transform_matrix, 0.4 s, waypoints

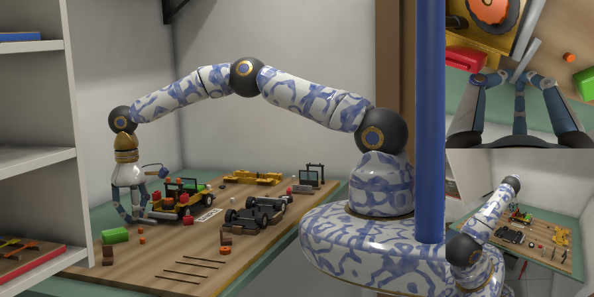R 662 105 30, 0 0 -100, 14 99 0, 7, tips 0 -21 146, 7 4 147, -6 4 146. Base. Camera -203 1212 471, 46 -86 -20, -89 -46 -6
matrix: -0.990 0.142 -0.004 0.662 0.142 0.990 0.001 0.105 0.004 0.000 -1.000 0.030; gripper: 0.007; thumb: 0.000 -0.021 0.146; index: 0.007 0.004 0.147; middle: -0.006 0.004 0.146
base: 0.000 0.000 0.000

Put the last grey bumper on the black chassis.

matrix: -0.990 0.142 -0.003 0.663 0.142 0.990 -0.001 0.108 0.002 -0.001 -1.000 0.044; gripper: 0.002; thumb: 0.000 -0.010 0.142; index: -0.008 -0.004 0.137; middle: 0.007 -0.004 0.137
